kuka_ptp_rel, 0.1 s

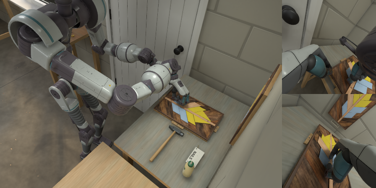R joints 75 2 -93 82 27 -104 102, 657 163 887, 2 -20 -98, 90 -42 10, 8, tips 24 38 133, 26 78 136, 8 54 93. L joints -9 24 3 127 9 -50 92, 553 293 923, 61 -55 -56, -61 -79 11, 0, tips 21 -49 153, 25 -66 155, 8 -54 92. Torso joints 557. Base. Camera 787 -750 1897, -27 63 -73, 90 43 3

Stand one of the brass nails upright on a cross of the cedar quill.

R: PTP_REL {A1 -0.52, A2 -0.76, A3 0.95, A4 -1.50, A5 0.20, A6 -1.48, A7 1.59}
R: GRIP(7.6)
L: PTP_REL {A1 0.02, A2 -0.07, A3 -0.06, A4 0.07, A5 -0.12, A6 -0.09, A7 -0.01}
